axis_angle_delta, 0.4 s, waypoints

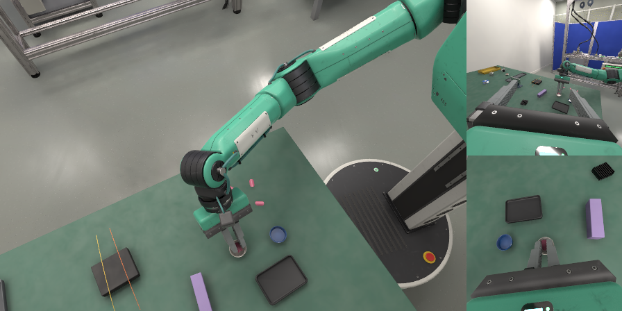R 689 60 885, -14 56 -81, 97 25 0, 11. L 538 409 1144, 65 -76 -7, -75 -63 -18, 110. Camera 748 229 1609, -15 -47 -87, -95 31 -1

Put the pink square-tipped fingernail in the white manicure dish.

right position: 0.0 0.0 -0.5; rotation: -0.48 -0.73 -0.49 0.1; gripper: 1.0
left position: 0.0 0.0 0.0; rotation: 0.62 -0.78 -0.06 0.1
